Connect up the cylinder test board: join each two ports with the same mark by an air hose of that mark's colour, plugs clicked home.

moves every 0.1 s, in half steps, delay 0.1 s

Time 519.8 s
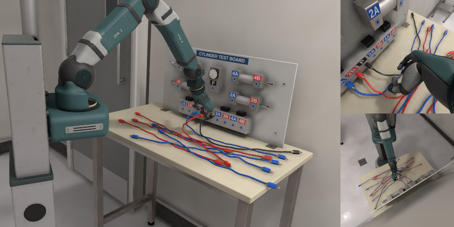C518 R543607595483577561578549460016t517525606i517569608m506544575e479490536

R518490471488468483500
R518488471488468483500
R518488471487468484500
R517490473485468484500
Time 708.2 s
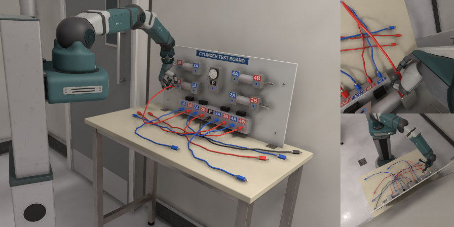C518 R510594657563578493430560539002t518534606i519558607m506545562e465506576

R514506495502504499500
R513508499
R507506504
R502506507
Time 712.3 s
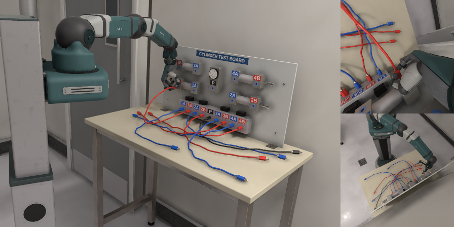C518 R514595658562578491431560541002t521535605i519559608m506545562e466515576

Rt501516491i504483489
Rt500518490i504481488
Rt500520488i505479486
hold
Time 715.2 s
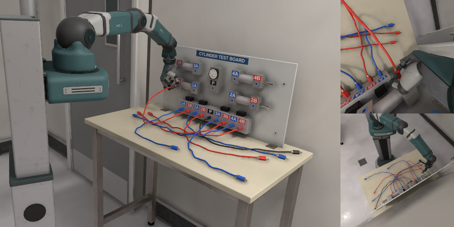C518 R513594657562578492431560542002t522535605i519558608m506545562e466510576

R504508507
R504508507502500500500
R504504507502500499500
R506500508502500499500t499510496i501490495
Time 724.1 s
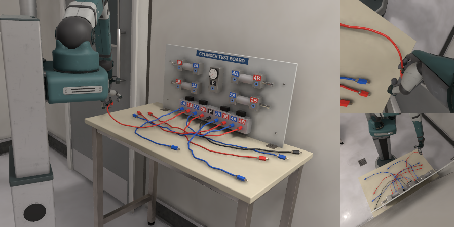C518 R436617645554568549427567488021t517522606i517572608m506545575e428487578

R499502496509536513500i500497498
R499500496507534514500m500499500
R497498495507534514500i500498499
R499500496507534514500
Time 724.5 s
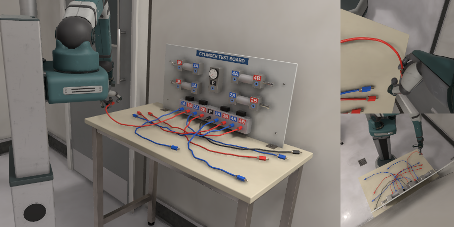C518 R436617644559571538421560511019t517523606i517571607m506543574e429487578

R499500496507534514500i500499499
R499500496509534515500
R499500496508534517500i500500499
R500500494506534516500
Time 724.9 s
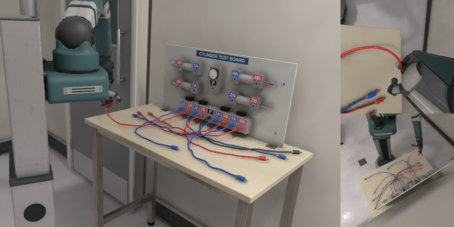C518 R436618643559576527420550535019t517523606i517571608m506543574e429486578

R499500496506534516500
R501500496508534517500
R501500496508534517500
R501500494508534517500i500500499
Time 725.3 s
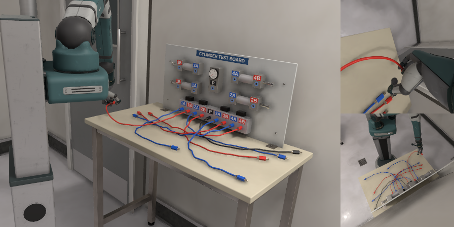C518 R436618641555582517427538556019t517523606i517571607m506543574e430485577

R501500494508532518500
R501500494508532518500
R501500494508532518500
R503498495508532518500i500500501
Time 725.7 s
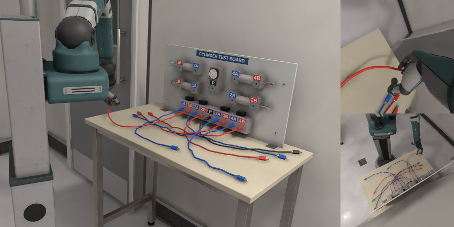C518 R436618640547588509438526574020t517523606i517571607m506543574e431485577

R503498495508532518500
R501500494508532518500
R501502494509532521500
R501502494509532521500
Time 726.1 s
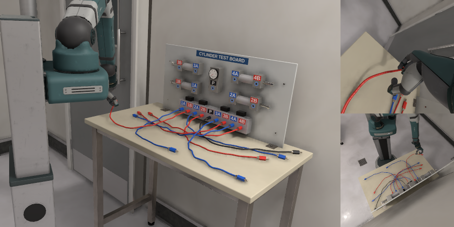C518 R436618639536593504455514588020t517523606i517571608m506543575e432484577

R504500493507532520500
R504500493507530520500
R504500493509530521500
R504500493509530521500
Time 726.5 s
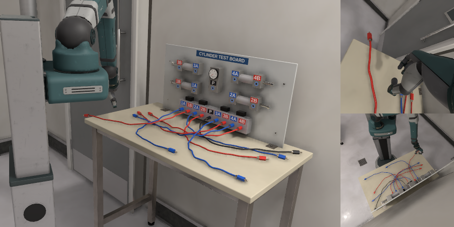C518 R436619637522597503475503597020t517523606i517571608m506543575e434484577

R504500493509530523500
R502502492509530523500
R502502492509530523500
R504502493509528523500
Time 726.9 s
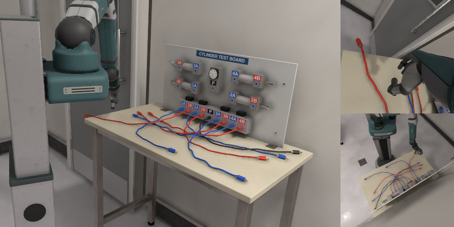C518 R436619636507600506498494600020t517523606i517571608m506543575e435484577

R504500493509528523500
R504502491511528523500
R504502491511528523500
R504502491511528523500
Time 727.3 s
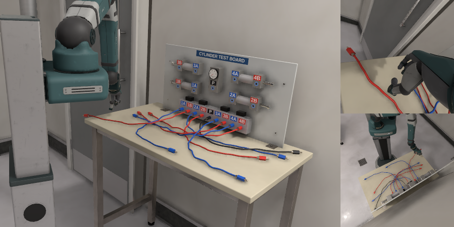C518 R436619635494599512517490598020t517523606i517571608m506543575e436485577

R502502490510528525500
R502504490510528525500
R504502493510526525500
R504502491510526525500
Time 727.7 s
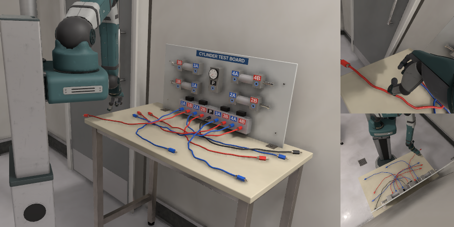C518 R436620633478595523541488590020t517523606i517571608m506543575e438487578

R502504490510526525500
R502504490510526525500
R502502490512526528500
R502502490512524528500
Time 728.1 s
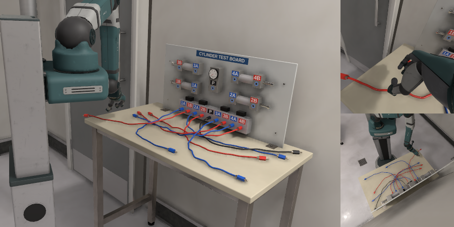C518 R436620632466587535559491580020t517523606i517571608m506543575e439490579

R502504490510522525500
R502504492509520523500
R501504494508516518500
R501502494505510514500
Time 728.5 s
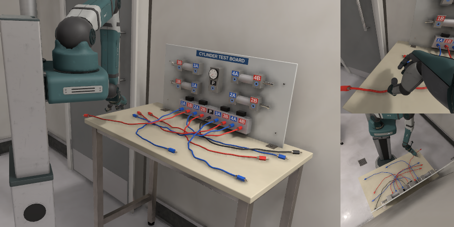C518 R436620631457577547572498569020t517523606i517571608m506543575e439494580

hold
R500500500501502502500
R500500500
hold
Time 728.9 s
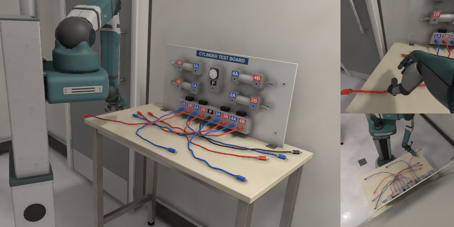C518 R436620630455575550575500566020t517523606i517571608m506543575e440495580

R494498500496498499500
R481498503488494499500
R466496510480490499500
R455494513473488499500
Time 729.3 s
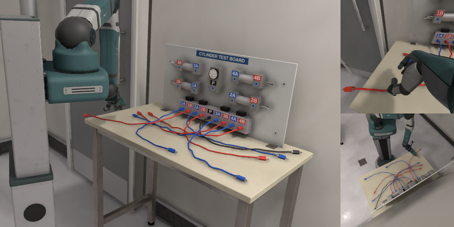C518 R434620631454577544573504568020t517522606i517571608m506543575e438494580

R447492513469486500500
R443492512465486499500
R439492513463484499500
R438492515463484499500
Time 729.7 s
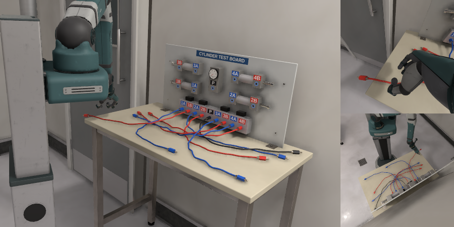C518 R423619632451585521566520572020t517522606i517571608m506543575e432486578

R442492516466484497500
R445494513468486496500
R452494510472488497500
R463496507478490498500
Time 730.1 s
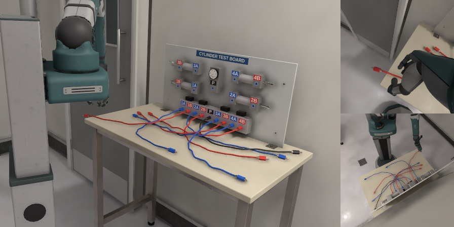C518 R411618635452588495559536572020t517522606i517571608m506543575e425483576

R476498504486494498500
hold
hold
hold
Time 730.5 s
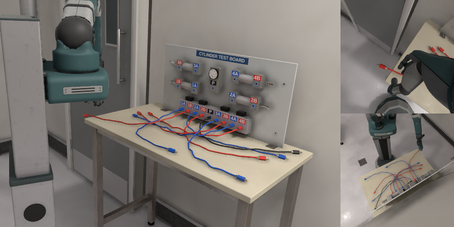C518 R407618635453587486556542571020t517522606i517571608m506543575e422484576

R495520511510496501500t500505500i500495500
R490540524522494502500
R489552528527494501500i500495500
R491552527525494500500i500497500
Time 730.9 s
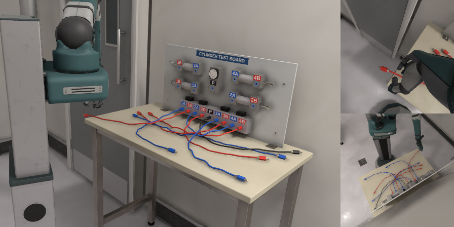C518 R405623638453588493554535576014t517526606i517567608m506543575e421488578

R493548519518496501500t500501500
R495544511514498502500t500497500
R499534506t500501499i501496498m500500499
R501524502t500502500i500499500m500501500
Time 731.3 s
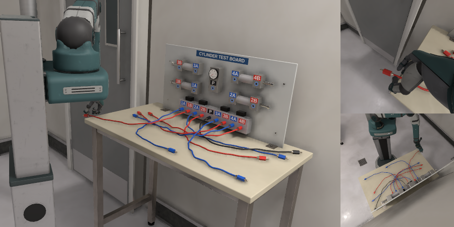C518 R404633642453588502552526582013t517526606i517565608m506543574e420498581

R502512500t500504499i500497499m500500499
Rt500500501i499501501m500500501
Rt501500501i500501501
Rm500501501
R499504498500500500500i500501500
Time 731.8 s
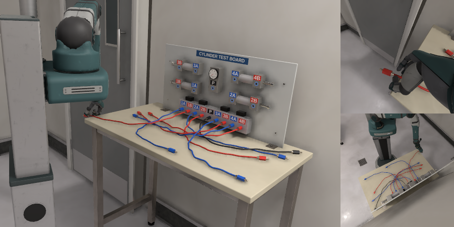C518 R404635643453588503552525582009t517529606i518563607m506543574e420501582

R499502498501492496500
R499502498504484491500
R496504499505480489500m500501501
R496506499505482489500
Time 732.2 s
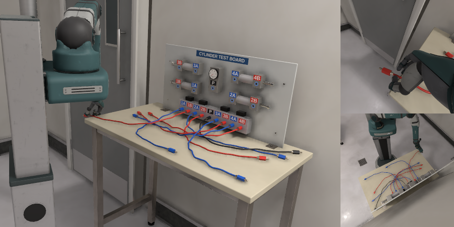C518 R404635643456590502548522585010t518529607i518565608m506544574e420502582

R498504500504488493500
hold
hold
Rt500505500i501495500
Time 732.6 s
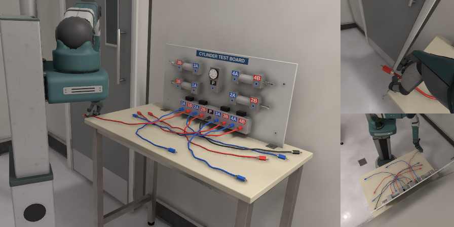C518 R404636643461592501541517590010t518529607i518565608m506544575e420502582

hold
Ri500495500
Ri500495500
Ri500495500
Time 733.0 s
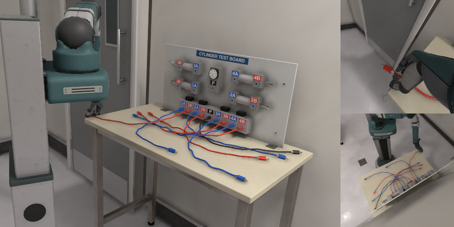C518 R404636643461592501541517590003t518533607i518560608m506544575e420502582

Rt500502500i501495500
Rt500503500i501495500
Rt500503500i501495500
Rt500504499i501495499
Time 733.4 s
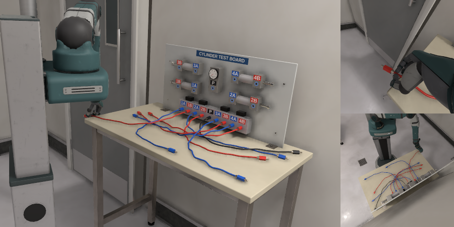C518 R404636643461592501541517590000t518535607i519555608m506544575e420502582

Ri501494498
Rt500499499
Rt500509495i501490494m500499498
Rt502519488i503483487m500500497
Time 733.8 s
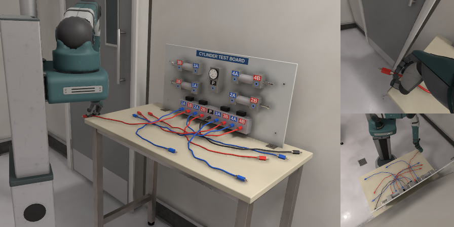C518 R404636643461592501541517590000t518535607i520552609m506544575e420502582

Rt503526482i504478480m500500497
Rm500500497
R500492498t503522486i504481485m500500497
R500484498t502518489i503484488m500500497
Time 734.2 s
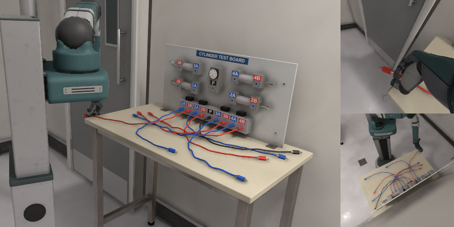C518 R404636643461592501541517590000t518537606i519551608m506544571e420502582

R500476500t501514492i502487491m500500497
R500476500t501513493i502488492m500500497
R500484500t501514492i502487491m500500497
Ri502487491m500500497
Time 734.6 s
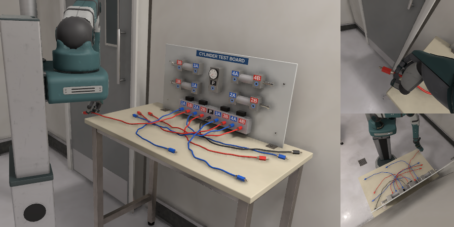C518 R404632643461592501541517590000t518536607i520551608m506544567e420499581

R498498500m500500497
Rt501515491i502486490m500500497
Rt502516491i503486490m500501498
Ri503485489
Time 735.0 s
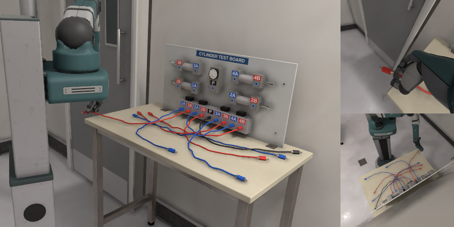C518 R404631643461592501541517590000t518536607i520551608m506544563e420498581

R504488499500502500500t502517490
R511466497500506502500i504484488
R523450491499514506500t502518489
R535446484496522509500
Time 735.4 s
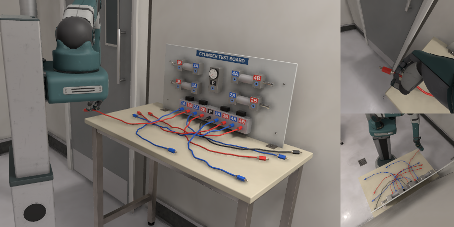C518 R405628642460592501542517589000t518536607i519551608m506545563e421495580

R546448481495528513500t502519488i504483487
R552452480497532514500
R552458480497534514500t502520487i504482486
R552460480496534516500t503522485i505480484
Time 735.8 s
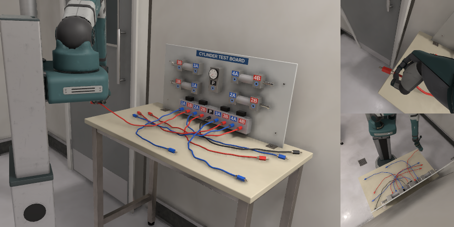C518 R415616639453588509559524577000t518536607i519551608m506545563e426484577

R552462480496534516500
R555464479497534514500
R554466481497534514500t503523484i505479483
R554468483497534514500
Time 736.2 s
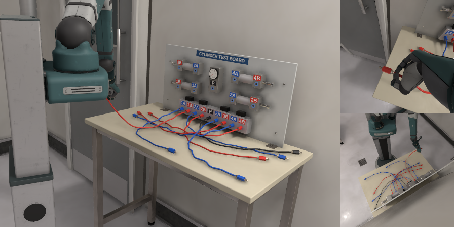C518 R426608635447583519573533559000t518537607i519551608m506545563e432476572

R555472485497534514500t503524483i505479482
R557474488497534514500
R558476492498536514500i505478482
R557480494498536514500t503525482i505478481
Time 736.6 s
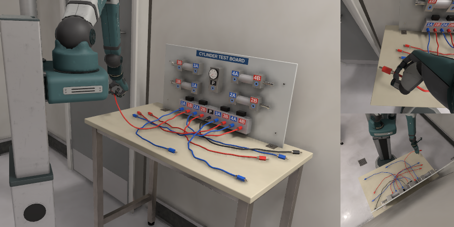C518 R437602633445578532582542539000t518537606i519551608m506545563e438470568

R557484496499534512500
R560484501499534512500
R561488503499534512500
R563490506499536512500
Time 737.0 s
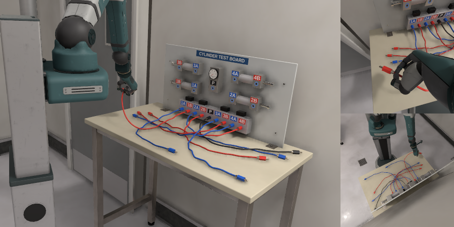C518 R449598633448573545585550517000t518537606i519551608m506545563e443467565

R564494508499536512500
R565494510499534512500
R564496510501534513500
R565496510501536513500
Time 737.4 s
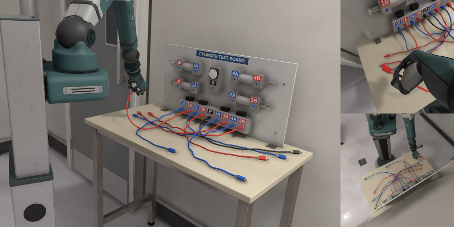C518 R462597636454568557581558495000t518537606i519551608m506545563e448468564

R565496510501536513500
R565494512501534513500
R567494513501534511500
R567494513501536511500
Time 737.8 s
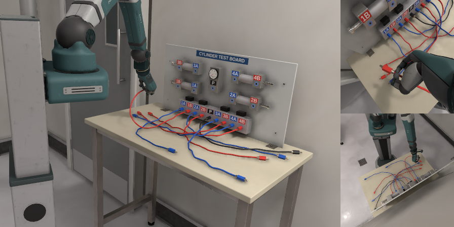C518 R475596639465564568572565475000t518537606i519551608m506545563e454469564

R570494516501536513500
R575494521501536511500
R577496528502532509500
R578498534502528509500
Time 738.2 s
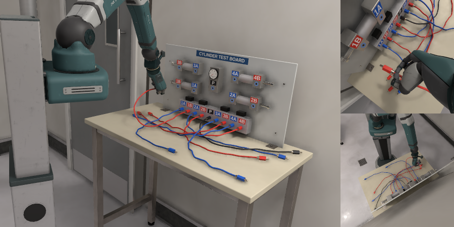C518 R490594643478561576557571459000t518537606i519551608m506545563e459473564

R567496538500522506500
R553498536501512502500
R530498526
R514500512500502500500
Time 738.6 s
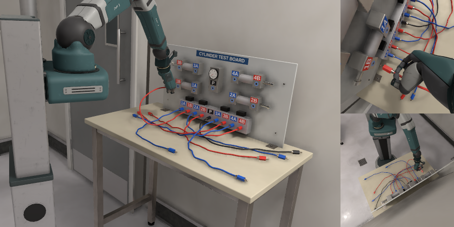C518 R503594651485560579549574453000t518537606i519551608m506545563e464479566

hold
hold
hold
R503506505501492494500
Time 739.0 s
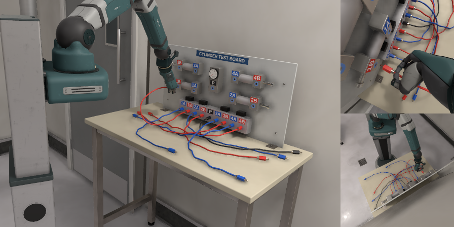C518 R504594652486560579548574453000t518537606i519551608m506545563e465481567

R506510510502486490500
R506508510502490492500
R506500508
R507496504
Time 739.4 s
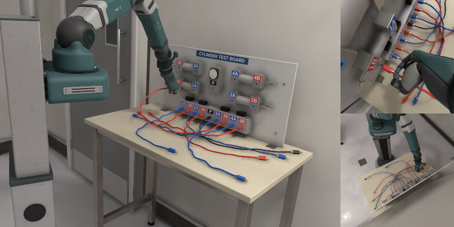C518 R505595654483559579555572457000t518537606i519551608m506545563e466483567

R507496504
R507496506
R505498505
R505500503
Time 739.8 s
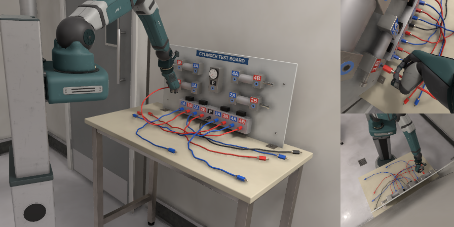C518 R506595655483559579555572457000t518537606i519551608m506545563e466483568

R507500506
hold
hold
hold
R508498508
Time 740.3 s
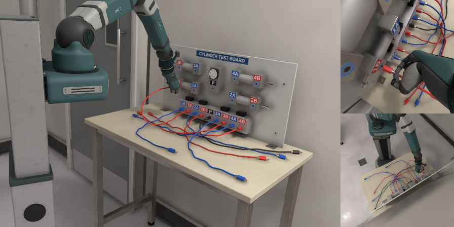C518 R507595655483560579555572457000t518537606i519551608m506545563e466484568

R512498511
R513498514
R513500516
R514496518
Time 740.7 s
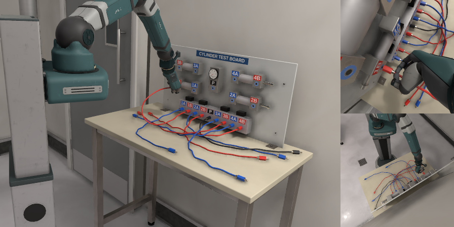C518 R508595656483560578555572457000t518537606i519552608m506545563e467485568

R517496521
R519498523t504524483
R522496528
R520500526
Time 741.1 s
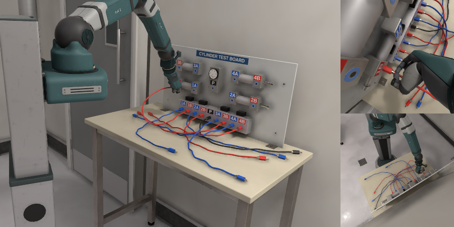C518 R509595657483560578555572457000t518537606i519551607m506545563e467487568

R524496529
R524496527
R522496526
R513496516
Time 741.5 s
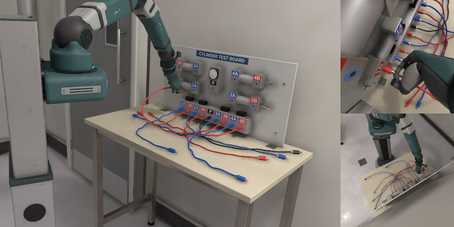C518 R509595657483560578555571457000t518537606i519551607m506545563e468488569

R503496505
R500498502
R496498501
R495498503
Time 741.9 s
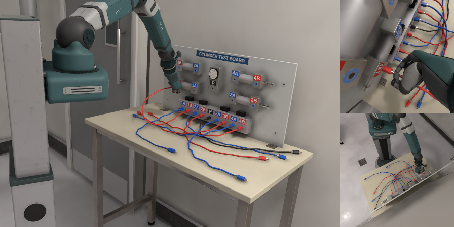C518 R509595656484560579555572457000t518537606i519551608m506545563e467485568

hold
hold
hold
R498500501
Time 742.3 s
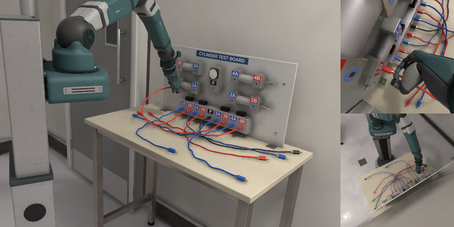C518 R509595656484560579555572457000t518537606i519551608m506545563e467485568

Rt502517489i503486488m500500502
Rt500501497i500503497m500499504
R500500500t499490500i498515499m500497508
R502500499t499487502i498517500m500499509
